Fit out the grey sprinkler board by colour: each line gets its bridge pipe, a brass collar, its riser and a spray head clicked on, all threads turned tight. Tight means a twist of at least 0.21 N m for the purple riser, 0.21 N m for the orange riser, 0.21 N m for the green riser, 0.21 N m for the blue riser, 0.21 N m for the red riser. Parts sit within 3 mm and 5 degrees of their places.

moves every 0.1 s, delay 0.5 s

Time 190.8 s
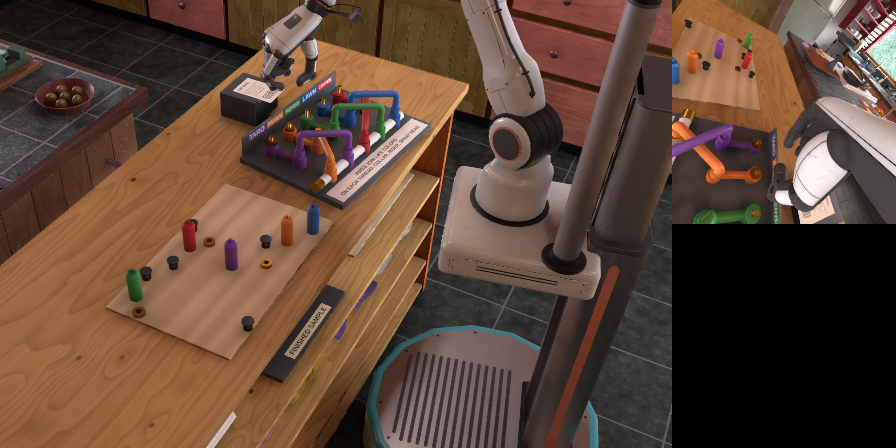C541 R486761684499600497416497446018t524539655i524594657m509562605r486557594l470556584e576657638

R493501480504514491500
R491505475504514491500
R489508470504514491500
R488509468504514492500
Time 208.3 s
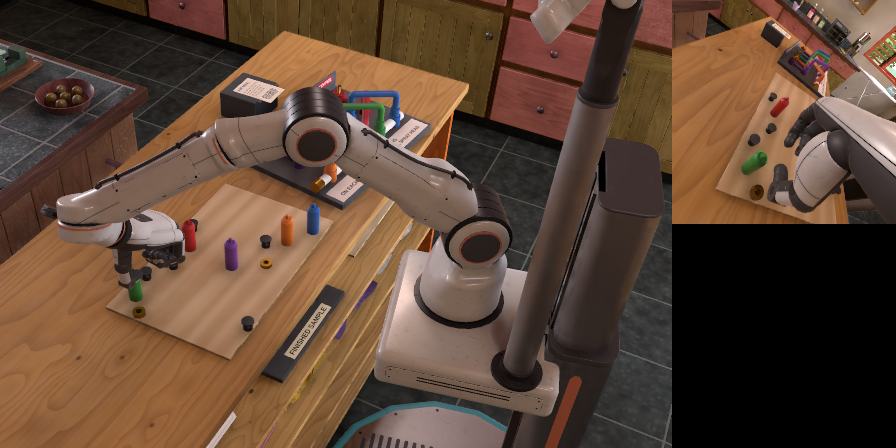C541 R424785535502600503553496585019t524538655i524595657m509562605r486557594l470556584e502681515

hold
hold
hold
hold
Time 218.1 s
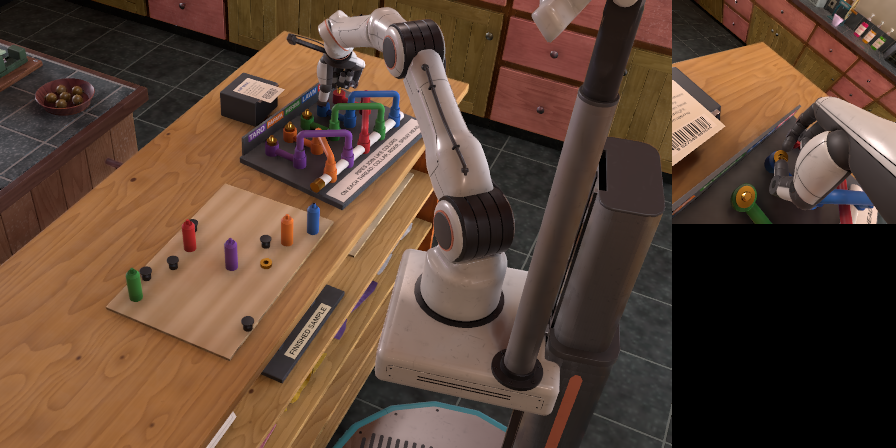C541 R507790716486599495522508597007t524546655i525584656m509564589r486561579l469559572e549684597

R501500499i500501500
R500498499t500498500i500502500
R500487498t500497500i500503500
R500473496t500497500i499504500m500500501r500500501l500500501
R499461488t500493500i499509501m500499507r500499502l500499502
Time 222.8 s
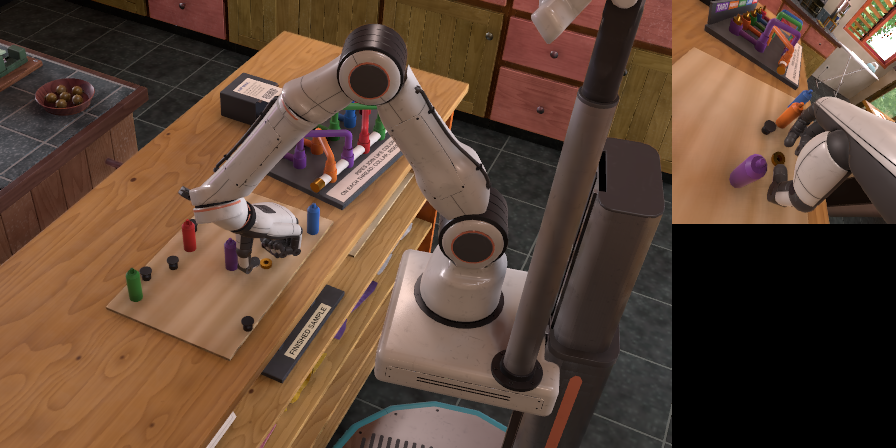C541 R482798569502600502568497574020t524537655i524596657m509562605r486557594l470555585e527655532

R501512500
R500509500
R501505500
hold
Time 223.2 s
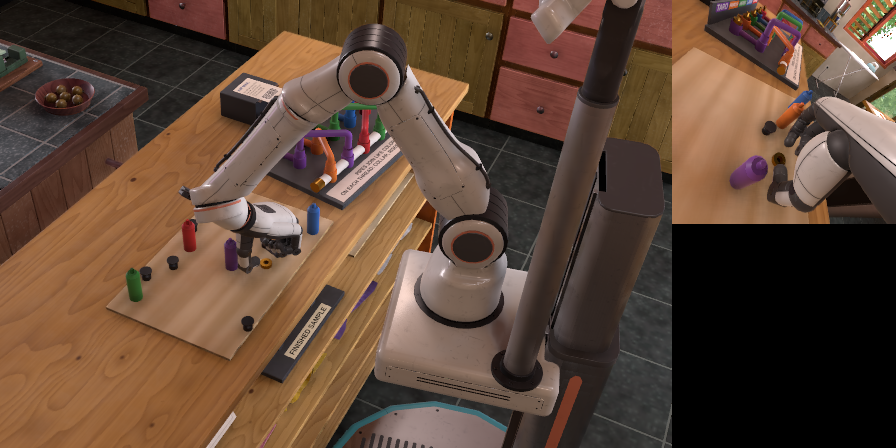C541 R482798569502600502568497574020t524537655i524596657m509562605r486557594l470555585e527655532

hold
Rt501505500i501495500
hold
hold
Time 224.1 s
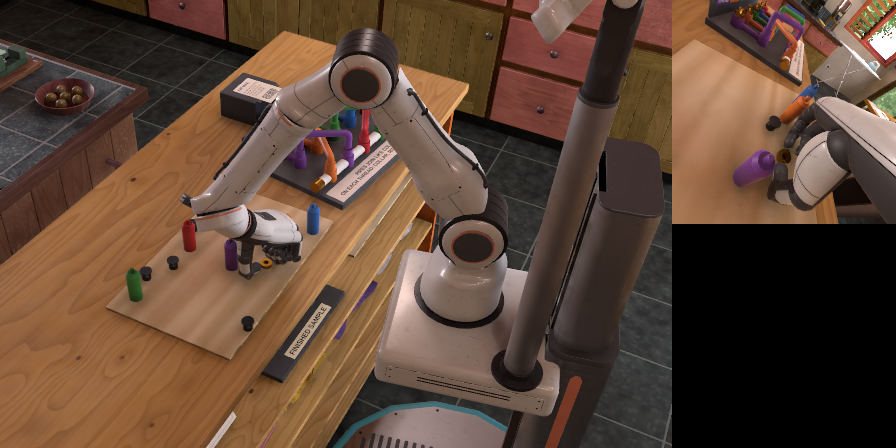C541 R482802569502600502568497574014t525541654i525592656m509562605r486557594l470555585e524657532

Rt499504501i500496501
Rt500502499i500498499r500500499
Rt501507496i501493496m500500496r500500496l500501497
Rt502512494i502488494l501500496
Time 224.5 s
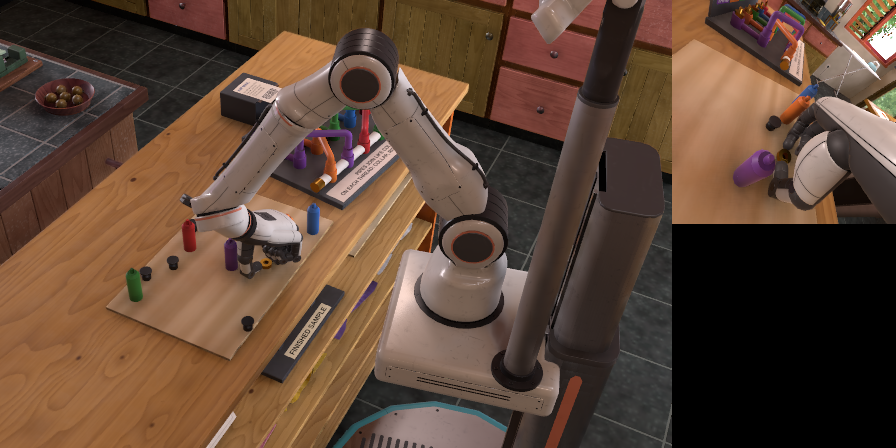C541 R482802569502600502568497574011t525543654i525588656m509562605r486557594l470555585e524657532

R501498500t502513494i502488494m500500495r500500496l501501496
R501494500t502514494i502487494m500500495r500500496l501501496
R501488500t501515494r500500496
R501480500m500500496r500501496l500501497
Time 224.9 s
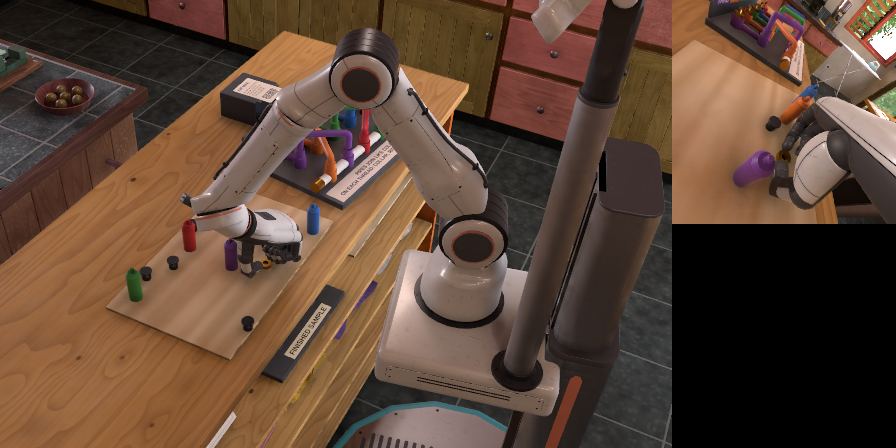C541 R482802569502600502568497574008t524545655i525586656m509562605r486557593l470555585e524657532

R501469502500501500500m500500496r500501496l500501497
R501457504
R503452509t502515494m500500496r499501496l500501497
R504451516m500501496l500501497
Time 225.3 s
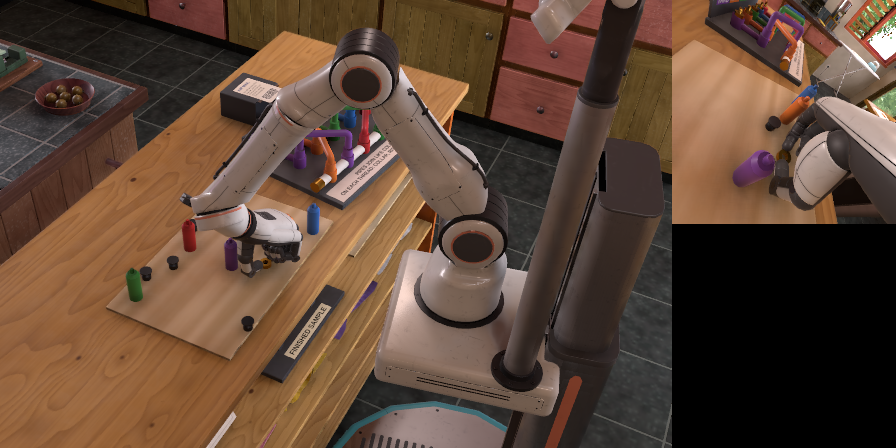C541 R482801569502600502568497574007t525545654i525585655m509562598r486557588l470557579e526656532

R506455526500499500500
R507461535500497500500i503486494m500502498r500502498l500501498
R509472544500495499500
R510483549501495499500
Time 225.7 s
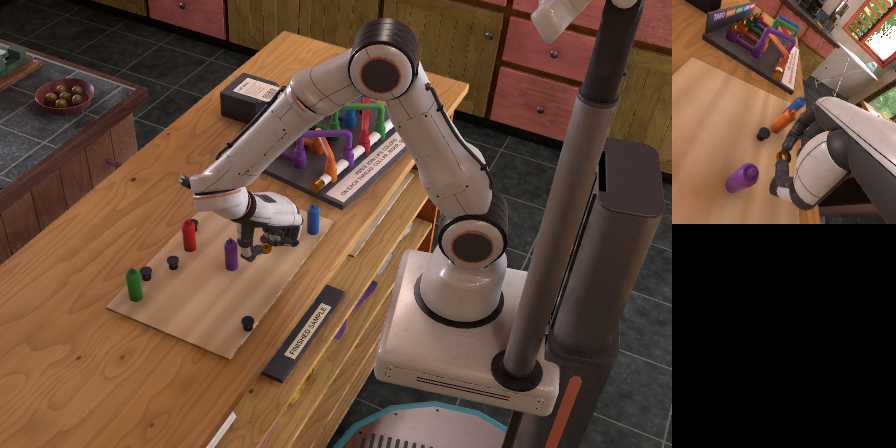C541 R482786570502600502568498573007t524546654i525585656m509562594r486558584l470558576e537649531

R511491552501495500500
R511497554501495500500
R511501554502495500500
R510502554502495500500
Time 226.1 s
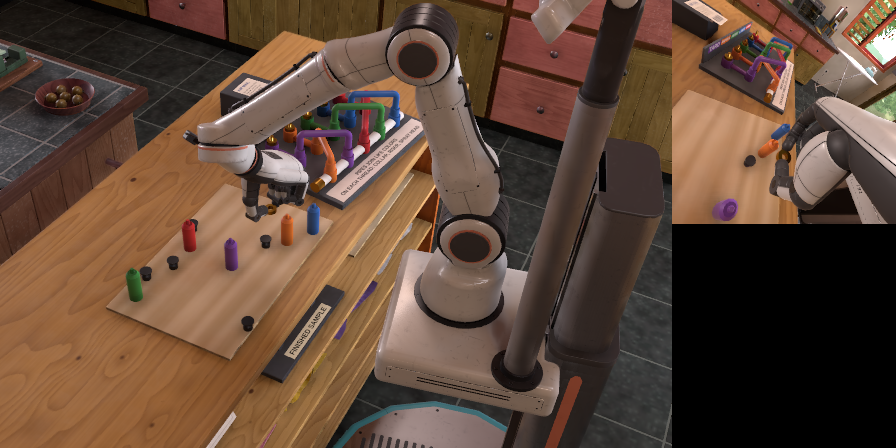C541 R485768582501600501566499576007t524546655i526585656m509564590r486560580l469560573e549644533

R510502553502495500500
R511503555502495500500
R511503554502495500500
R511503554502495500500
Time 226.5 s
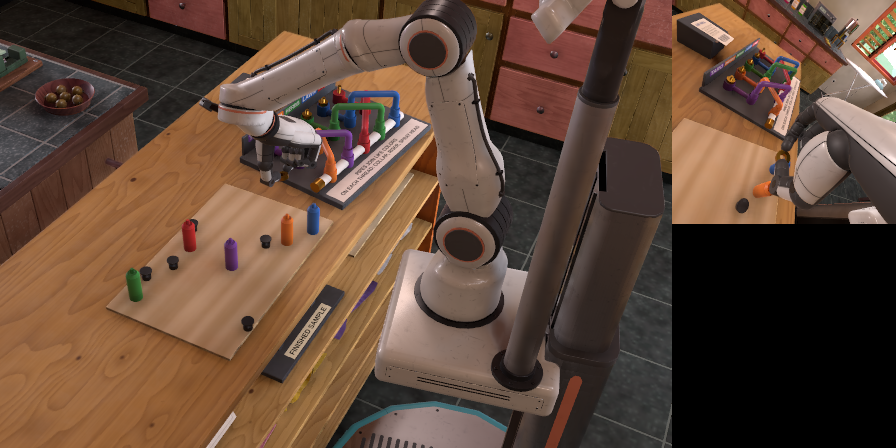C541 R490765605501600500559499581007t524546655i526585657m509564589r486560580l469560572e551644539

R511503554502495500500
R511503554502495501500
R511502553502495501500
R511502553502495500500
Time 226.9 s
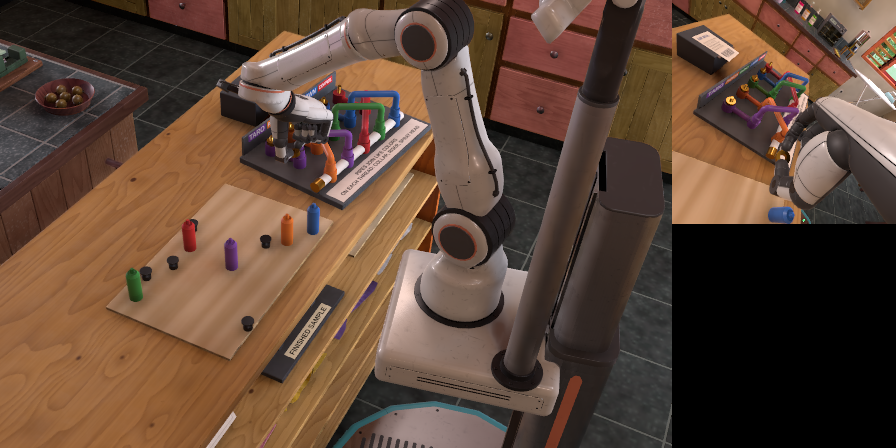C541 R494766625501600500554499584007t524546655i526585657m509564589r486560580l469560572e550645544

R511503553502495500500
R511503554502495501500
R511503553502496501500
R511502553502496500500
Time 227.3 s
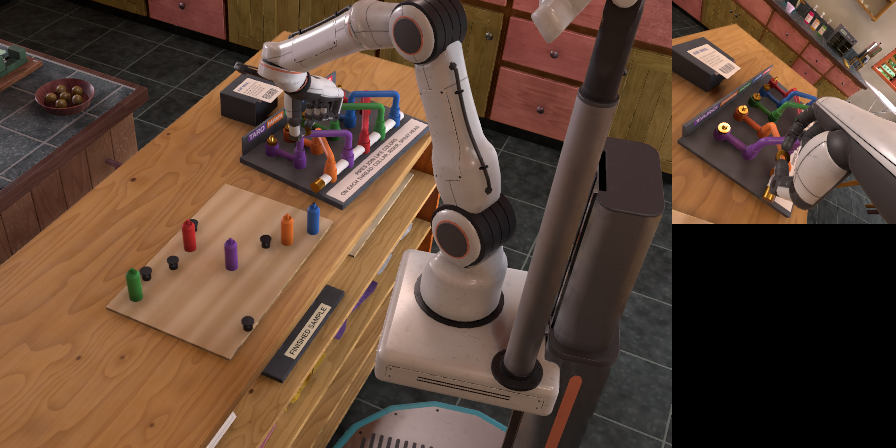C541 R500768651501600500546499589007t524546655i526584657m509564589r486560580l469560572e549650556

R511503553502495500500
R510502554502495501500
R511503553501495501500t503515493r499501499
R511503553502495500500
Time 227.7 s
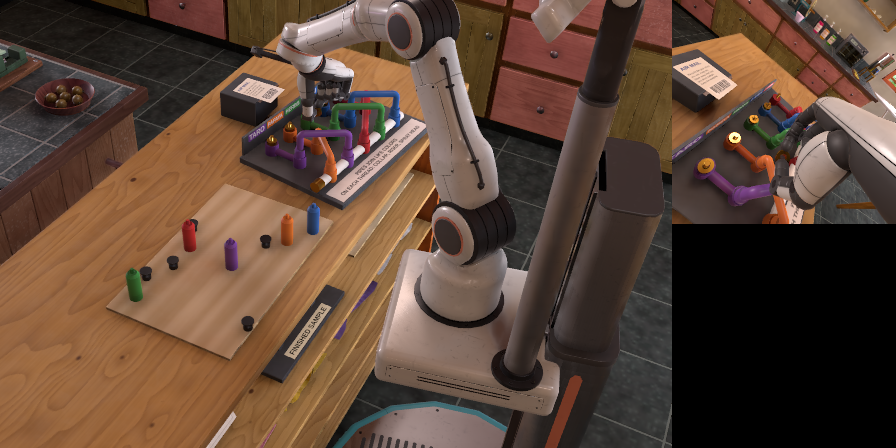C541 R505769674501600501539499592007t524546655i526584657m509564589r486560580l469560572e548656568

R511505553502496500500
R511508552502496501500
R510515548502496501500
R509523543502495501500
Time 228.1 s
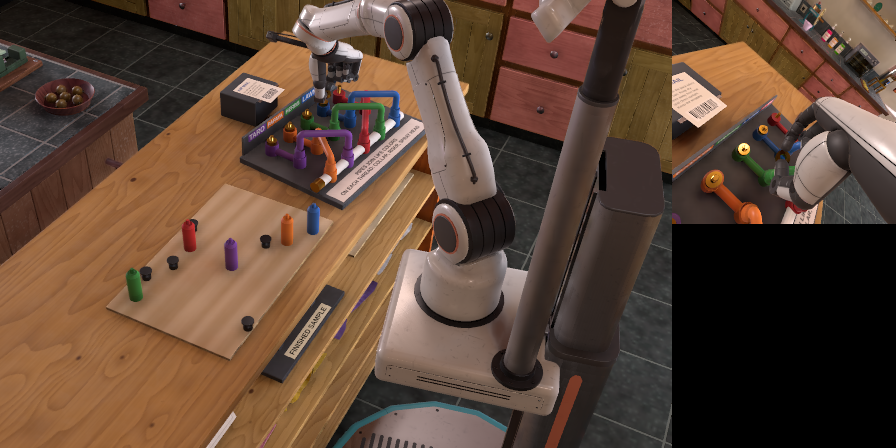C541 R510770697501600501533499595007t524546655i526584657m509564589r486560580l469560572e548666582

R507526531
R504523517
R501516507
hold
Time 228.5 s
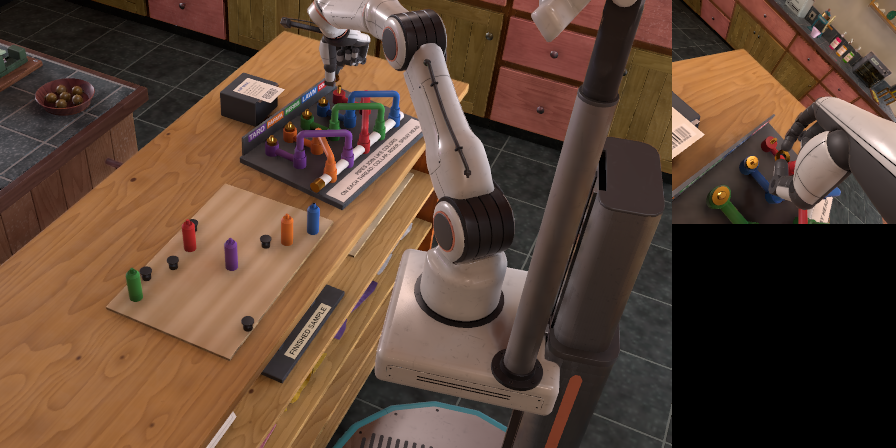C541 R515773720501600500526500597007t525546655i526584657m509564589r485561579l469560572e549682596

hold
R501499499501499500500
hold
hold
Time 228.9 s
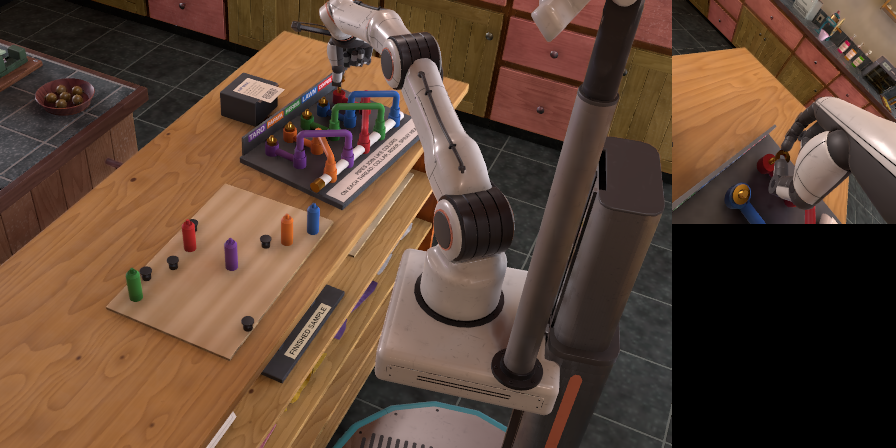C541 R517783731500600500522500597007t525546655i526584657m509564589r485561579l469560572e550693602

R500501499500500503500
R500504499499500505500
R501505499499500504500
R501506499
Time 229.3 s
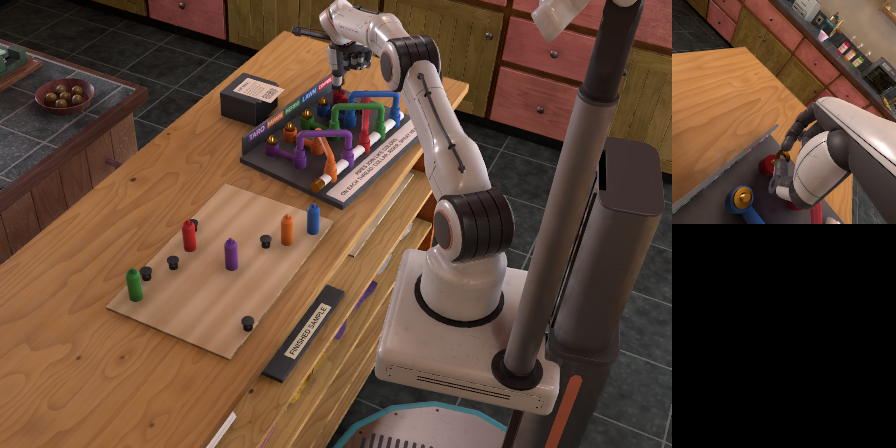C541 R517785731500600502522498598007t525546655i526584657m509564589r485561579l469560572e550694603

R502507499
R501507499
R501505499
R501506499
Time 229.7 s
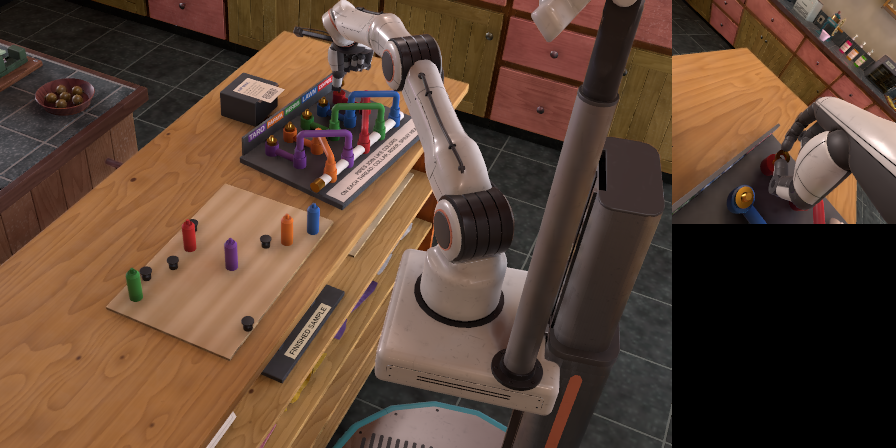C541 R517786731496600501522500598007t525546655i526584657m509564589r485561579l469560572e551694603

R501507499
R501506499
R500503499
R500503499
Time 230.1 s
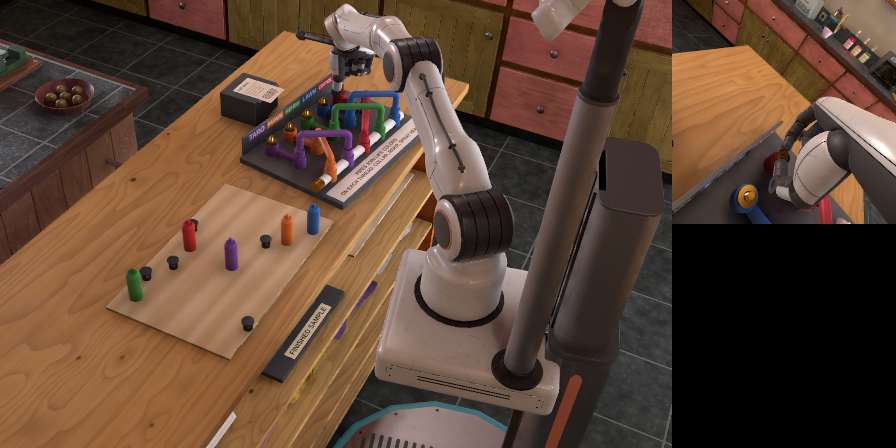C541 R517789731495600501522500598007t525546655i526584657m509564589r485561579l469560572e551695604

hold
hold
Rt501508497i500493497
R501502499t500501500i500499500
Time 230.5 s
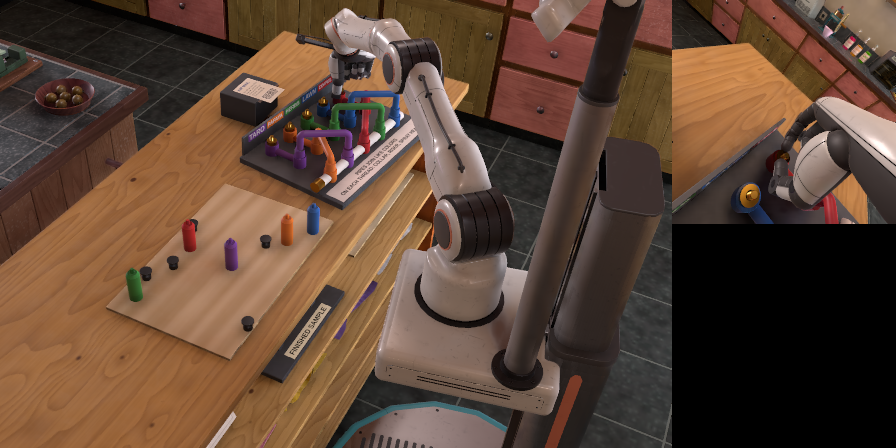C541 R517792731495600501522500598007t526546655i526584657m509564589r485561579l469560572e551696604

R501501499t500499500i500501500
R501499498t500498500i500502500
R501492498t500497500i500503500
R500482499t500497500i500503500
R500472499t499495500i499508500m500498506r500498505l501498504
R500469498t499497500m500497510l500498504
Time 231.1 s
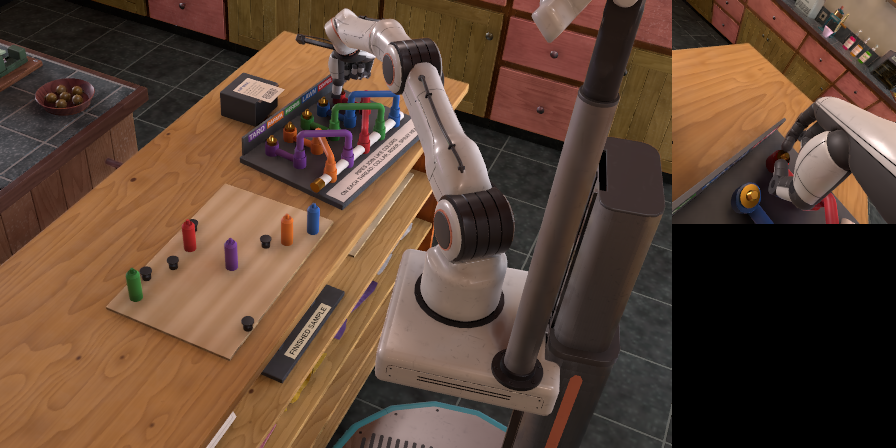C541 R517792731495600501522500598008t525545655i526584657m509564589r485561579l469560572e551696604

R501473499m500498511r500498510l501497508
R501480499i499501500m500500508r500498507l501499504
R501489499m500500506r500500505
Rr500500503l500500502
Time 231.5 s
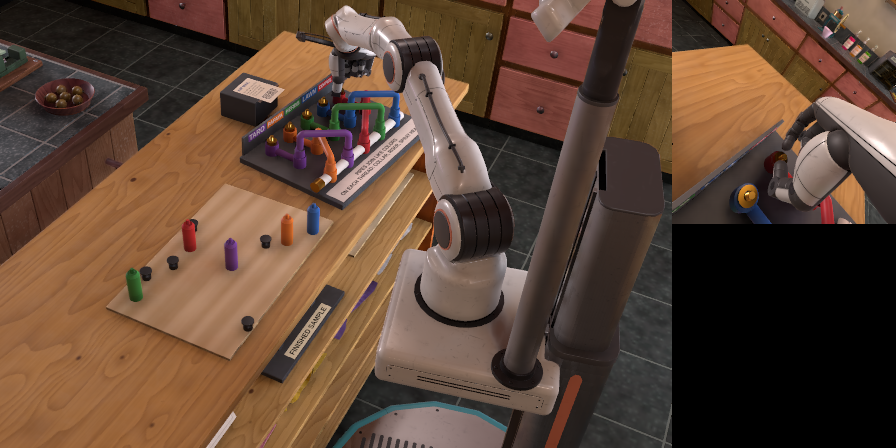C541 R517787731495600501522500598013t525542654i526588657m509564590r485561579l469560572e551693603

Rr500500503
Rl500500502
Rr500499502l501500502
Rl501500502
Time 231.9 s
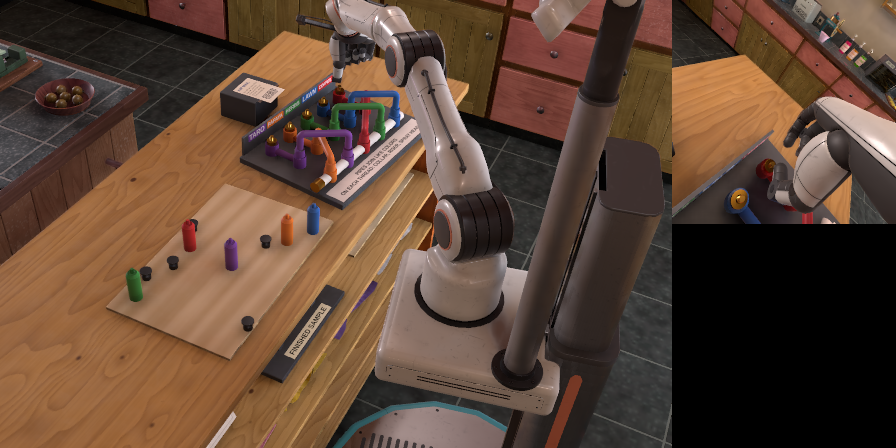C541 R517778731495600501522500598017t524539654i525594657m509562601r486558589l469557580e551690602

R500498498
Rl501499501
hold
R501499498l500499501
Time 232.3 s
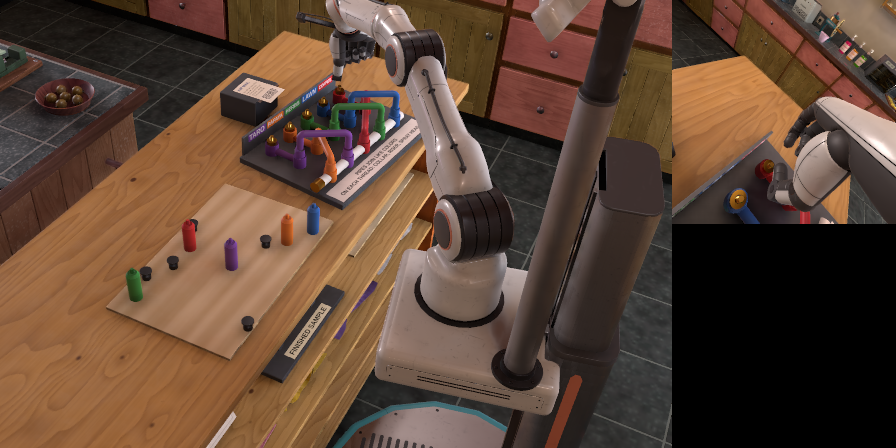C541 R517777731495600501522500598017t524540655i524594657m509561605r486557593l469556583e551690602

Rl500500501
hold
Rt500499502i500502503
Rt500491511i497513513
Rt499472521i496533521m500500501
Rt499457519i498545515
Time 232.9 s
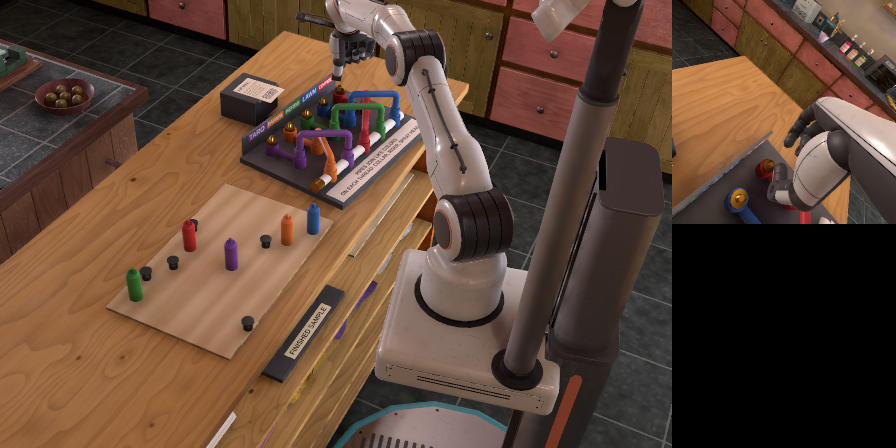C541 R517777731495600501522500598017t524540655i524594657m509561605r486557594l470555584e551690601

Rt498458509i500536505
Rt498475500i501516499
Rt498488498i500506499
hold
hold
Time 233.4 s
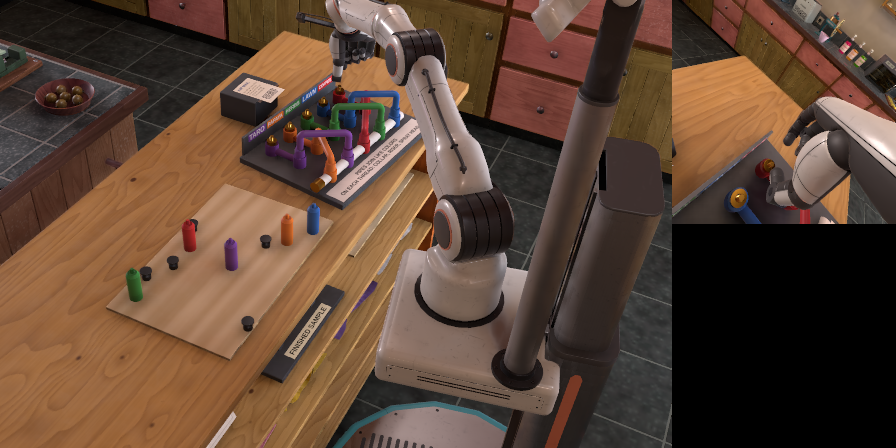C541 R517777731495600501522500598049t524520672i520620676m509561605r486557594l469556585e551690601

hold
R496494489t500504501i500490502
R490490477500499500500t500510502i500484502
R483489464t500514501i500485501
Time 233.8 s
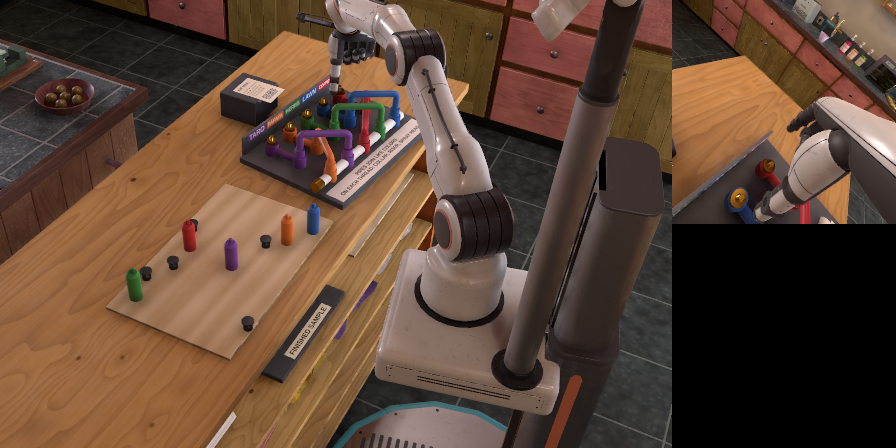C541 R517777731495600501522500598099t521485675i521648676m509561606r486557594l469556585e551690601

R479494455500499499500t500513500i500489500
R476496450t500509500i500490500
R476497449499499499500t500510500i500489500
R476498449t500511500i500489500
R477499450499499500500t500510500i500489500
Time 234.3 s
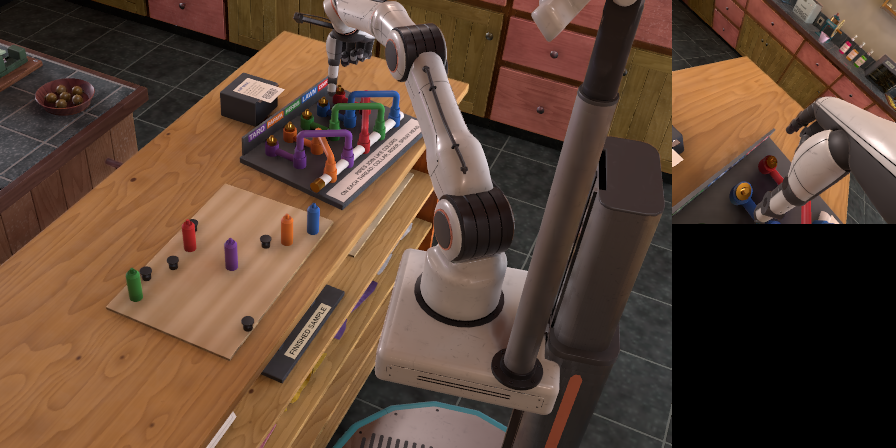C541 R514775725495600501521500598085t521492677i521634678m509561606r486557594l469556585e550681596

R476498449499498500500t500510500i500489500
R476498449t500510500i500488500
R476499449498499499500t500509500i500488500
R477499450498498499500t500510500i500488500
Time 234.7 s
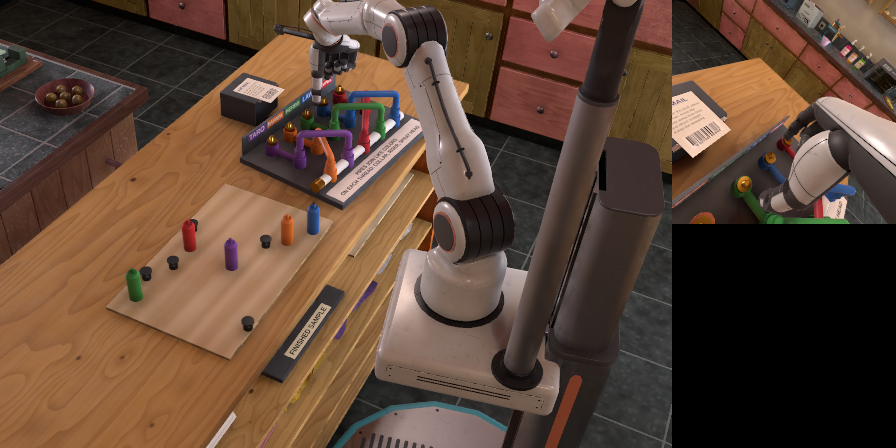C541 R503773704496600502520499598064t521506677i521621678m509561606r486557594l469556585e547668583

R476498450t500510500i500494500
R476498450499499500500t500511500i500496500
R476499449499499499500t500500499i500497499
R477499449499498499500t501510498i502487497m500500498r500501498l501500498
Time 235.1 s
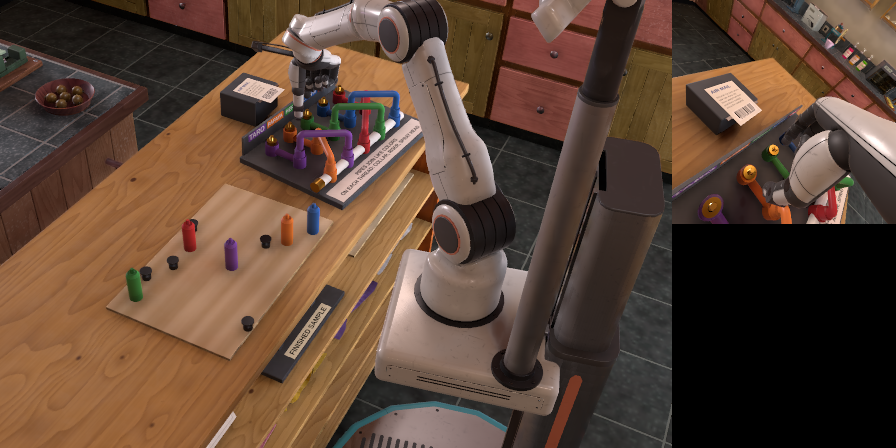C541 R492773682496600502518499598043t521519677i521606678m509561606r486557594l469556585e545659571

R476499449t500502500i500499500m499501500r500501500l501500500
R475498449498499500500t500503501
R476498450498499499500t499500500i499503500r500500501
R476498449499498499500t499502500i499502500
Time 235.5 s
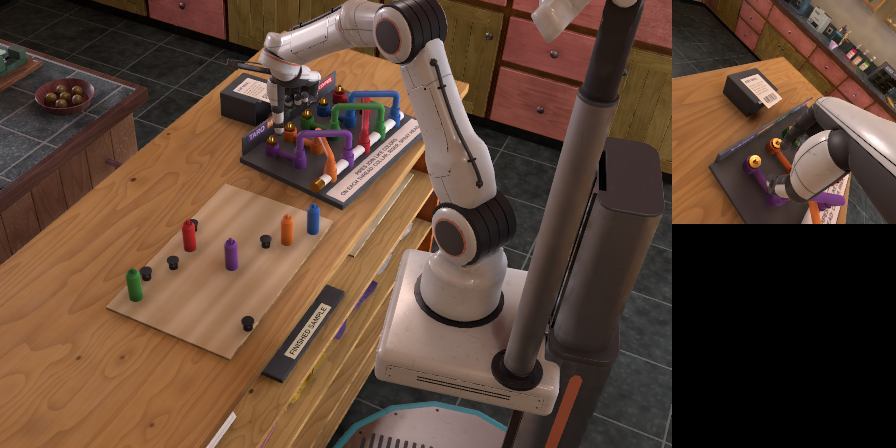C541 R480773661497600502516499599027t521531677i521598678m509561606r486557594l469556585e542654561

R476499450t500502500
R476499450498499500500
R475499450498498500500
R476498450
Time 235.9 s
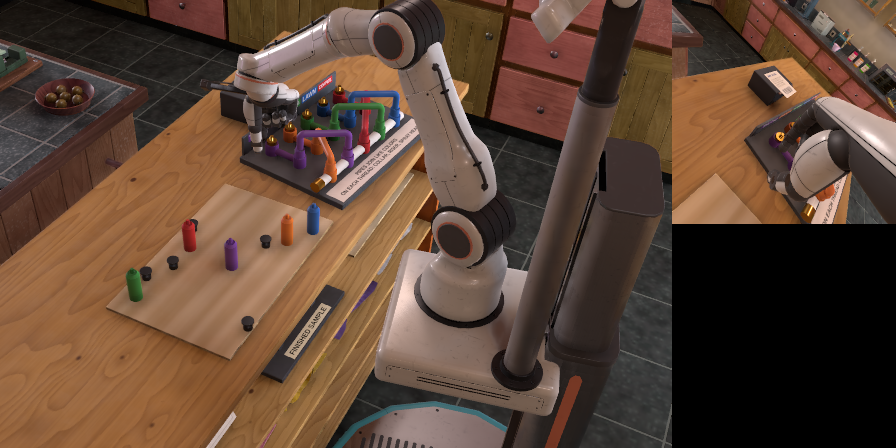C541 R471772642497600501514499599023t522534677i522594678m509562605r486557593l470556584e541652554

R476498449499499500500i500501500
R476499450499499500500
R475499449499498500500
R476499450i500501500
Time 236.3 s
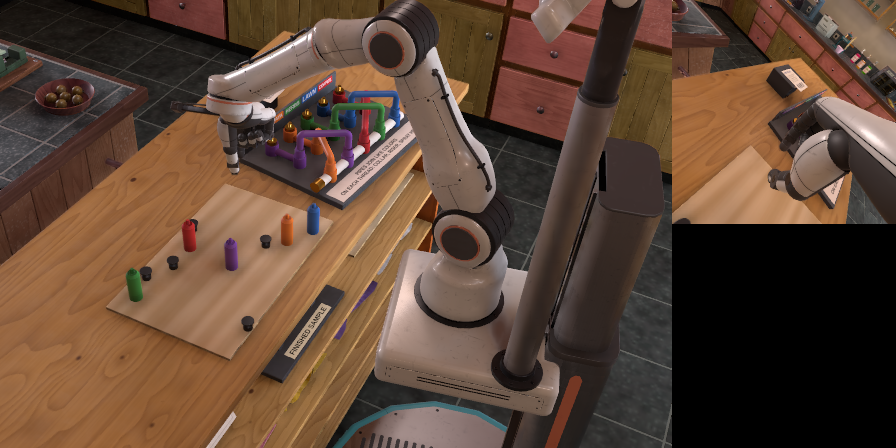C541 R458772618498600501512499599022t521536677i522596678m508562606r486557594l470556585e537651545

R477499451498498499500
R476499450
R476499450499499500500
R476498450499499500500
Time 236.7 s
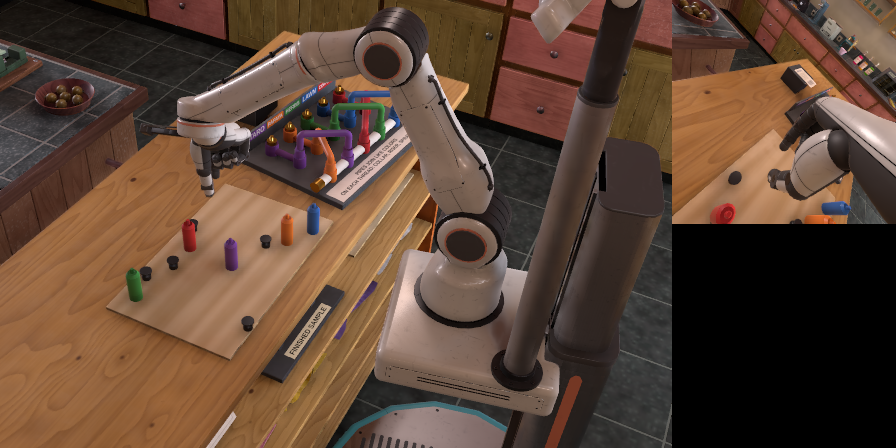C541 R447772597498600501510499599022t521536677i522596678m508562606r486557594l470556585e532652538

R477499451499498500500
R477500451
R477503452499499500500
R479506456499499500500
